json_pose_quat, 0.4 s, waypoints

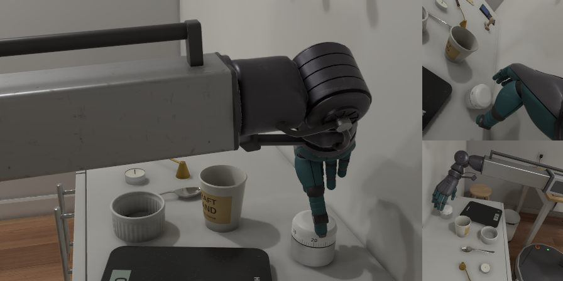R 680 562 87, 16 6 -98, -32 95 0, 90, tips 15 -5 122, 21 99 120, 4 100 123, -12 101 120, -28 98 100. Camera 768 -9 425, -36 84 -40, 92 40 1
{"arm": {"position": [0.680, 0.562, 0.087], "rotation": [0.086, -0.159, 0.983, 0.015], "gripper": 0.090, "thumb": [0.015, -0.005, 0.122], "index": [0.021, 0.099, 0.120], "middle": [0.004, 0.100, 0.123], "ring": [-0.012, 0.101, 0.120], "little": [-0.028, 0.098, 0.100]}}

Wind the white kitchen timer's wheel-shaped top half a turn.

{"arm": {"position": [0.681, 0.562, 0.086], "rotation": [0.086, -0.172, 0.981, 0.014], "middle": [0.004, 0.100, 0.122], "ring": [-0.013, 0.100, 0.119], "little": [-0.028, 0.099, 0.099]}}
